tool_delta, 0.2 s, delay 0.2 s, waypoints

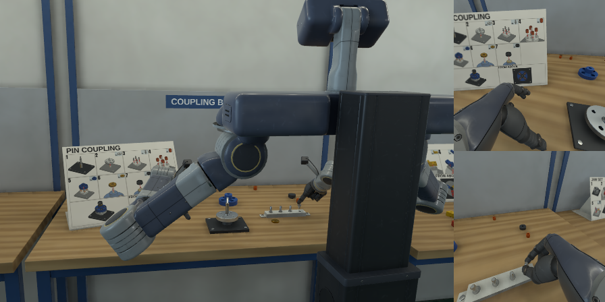R 305 484 1441, -50 82 29, 44 -5 90, 0, tips 15 37 124, 16 56 125, 6 44 64, -10 41 58, -22 41 52. L -154 471 1243, 42 84 36, 65 0 -76, 96, tips 15 9 124, 24 -103 125, 7 -103 126, -10 -40 66, -21 -39 59. Base. Camera 548, 1 20 98, 100 -3 0

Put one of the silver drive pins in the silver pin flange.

R567429493499500502501t500507497i501493498m500500500r500500500l500500500 L500500500500500500499t500500501i500500500l500500500 B500500500
